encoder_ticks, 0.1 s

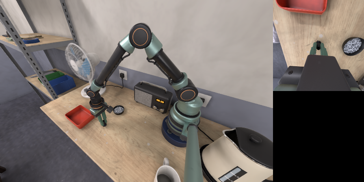R joints -27 39 102 39 27, 382 197 28, 0 0 -100, 0 -100 0, 13. Camera 27 387 521, 44 -67 -60, -84 -54 0
1738,2491,3211,2489,2360,13

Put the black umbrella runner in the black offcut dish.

1738,2491,3211,2489,2360,9
